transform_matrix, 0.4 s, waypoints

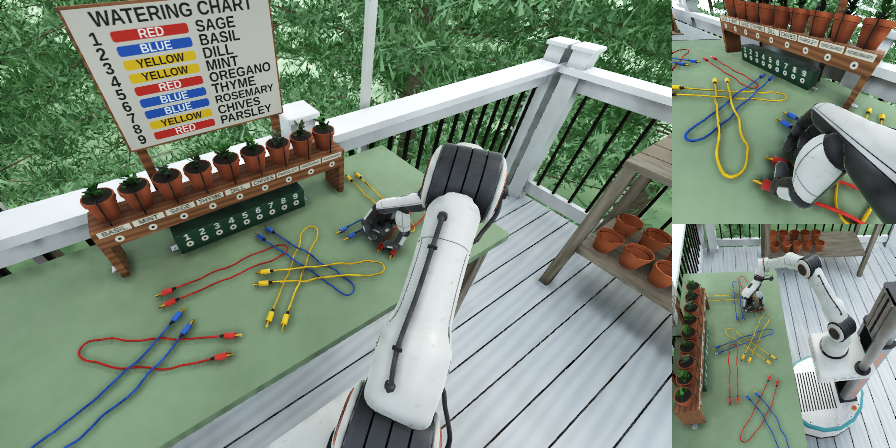R 486 -354 5, -16 41 -90, 93 37 0, 10, tips 24 44 155, 25 89 157, 9 62 106, -14 57 94, -30 56 85. Base. Head -33 44. Camera 10 110 721, 61 -39 -69, -54 -84 0
matrix: -0.330 0.930 -0.163 0.486 0.836 0.368 0.406 -0.354 0.438 -0.002 -0.899 0.005; gripper: 0.010; thumb: 0.024 0.044 0.155; index: 0.025 0.089 0.157; middle: 0.009 0.062 0.106; ring: -0.014 0.057 0.094; little: -0.030 0.056 0.085
base: 0.000 0.000 0.000
head: -0.571 0.766

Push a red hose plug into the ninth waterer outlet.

matrix: -0.256 0.959 -0.125 0.503 0.863 0.285 0.418 -0.349 0.436 -0.001 -0.900 0.002; gripper: 0.011; little: -0.030 0.055 0.084
